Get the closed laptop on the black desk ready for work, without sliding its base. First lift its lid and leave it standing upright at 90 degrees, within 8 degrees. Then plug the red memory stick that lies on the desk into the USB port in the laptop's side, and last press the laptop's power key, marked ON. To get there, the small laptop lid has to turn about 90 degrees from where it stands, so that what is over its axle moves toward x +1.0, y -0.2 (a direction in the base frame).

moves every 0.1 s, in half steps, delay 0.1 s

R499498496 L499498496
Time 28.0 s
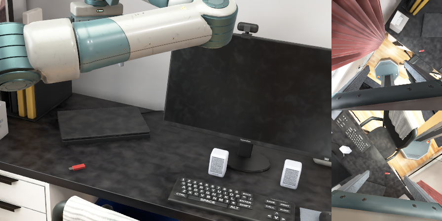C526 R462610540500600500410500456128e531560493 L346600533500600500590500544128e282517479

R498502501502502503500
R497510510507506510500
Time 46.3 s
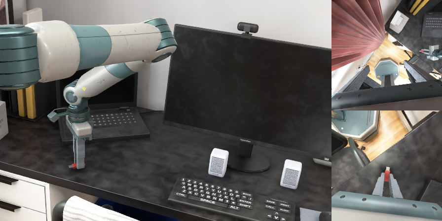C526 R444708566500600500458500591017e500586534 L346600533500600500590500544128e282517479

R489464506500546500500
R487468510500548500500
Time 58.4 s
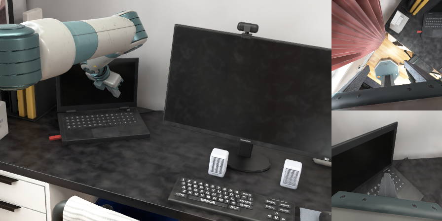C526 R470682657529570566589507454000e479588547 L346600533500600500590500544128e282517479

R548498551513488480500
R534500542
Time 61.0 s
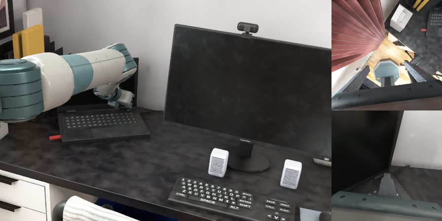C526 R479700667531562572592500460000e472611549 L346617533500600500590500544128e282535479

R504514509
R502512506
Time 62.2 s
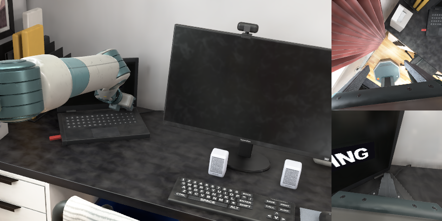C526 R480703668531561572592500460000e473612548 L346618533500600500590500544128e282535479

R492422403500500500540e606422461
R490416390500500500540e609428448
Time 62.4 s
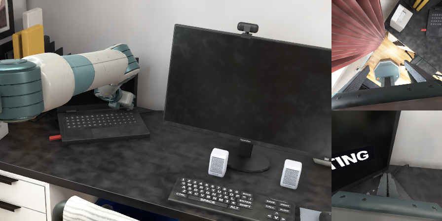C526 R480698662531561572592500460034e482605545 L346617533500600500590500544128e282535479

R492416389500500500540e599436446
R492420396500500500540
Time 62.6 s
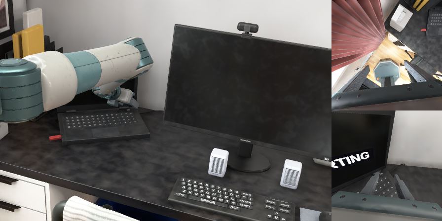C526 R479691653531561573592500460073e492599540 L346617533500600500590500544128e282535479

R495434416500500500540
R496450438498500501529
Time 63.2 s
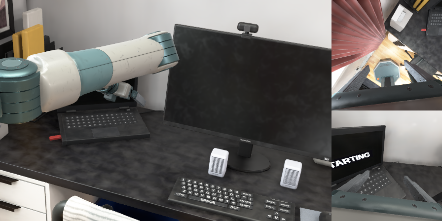C526 R478680639531562572592500461127e502594533 L346617533500600500590500544128e282535479

R499496498
hold
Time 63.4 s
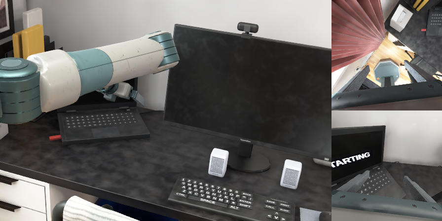C526 R478680639531562572592500461127e502594533 L346617533500600500590500544128e282535479

hold
hold
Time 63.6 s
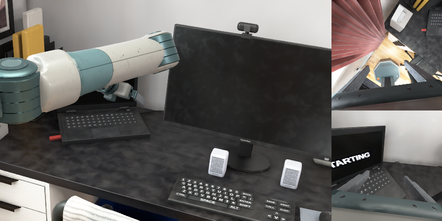C526 R478680639531562572592500461127e502594533 L346617533500600500590500544128e282535479

hold
hold
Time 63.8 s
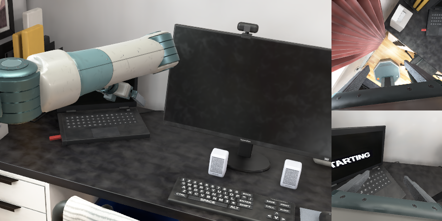C526 R478680639531562572592500461127e502594533 L346617533500600500590500544128e282535479

hold
hold
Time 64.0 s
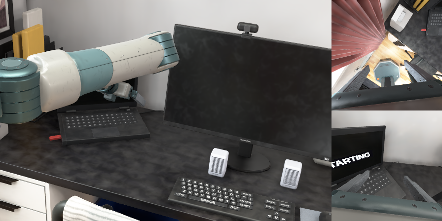C526 R478680639531562572592500461127e502594533 L346617533500600500590500544128e282535479

done
